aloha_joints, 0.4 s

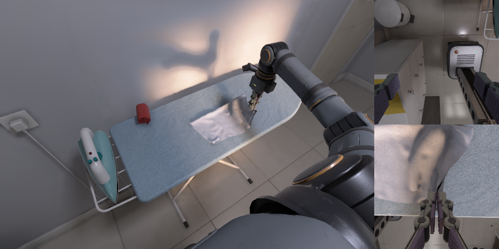R joints 12 63 79 62 -95 -10, 448 -563 965, 3 0 -100, 0 -100 0, 1. L joints 0 137 117 134 -71 19, 402 336 1198, 0 0 -100, 0 -100 0, 106. Torso joints 771. Camera 119 -42 1501, 54 -33 -77, -52 -85 0
[0.008, 2.396, 2.042, 2.340, -1.238, 0.332, 1.00, 0.208, 1.108, 1.385, 1.087, -1.666, -0.168, 0.01, 0.771]

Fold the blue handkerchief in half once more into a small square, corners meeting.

[0.008, 2.397, 2.042, 2.341, -1.238, 0.332, 1.00, 0.216, 1.099, 1.588, 1.104, -1.808, -0.036, 0.00, 0.771]
